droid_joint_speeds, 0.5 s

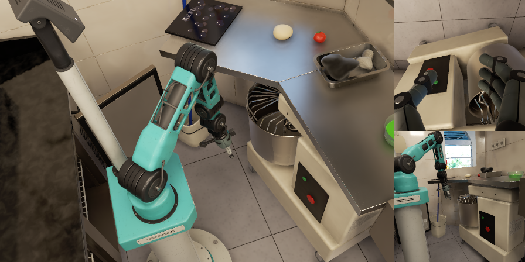R joints -36 50 133 7 -13 -54, 349 196 769, 20 1 -98, -2 100 0, 53, tips 0 -36 122, 19 31 123, 0 31 123, -19 31 123. Camera 154 -626 2077, 6 59 -80, 95 -28 -14

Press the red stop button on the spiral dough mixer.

[0.41, 0.48, -0.23, 0.02, -0.47, -0.38, 0.58, 0.000, 0.000, -0.001, 0.000, 0.000, -0.001, 0.000, 0.000, -0.001, 0.000, 0.000, -0.001]
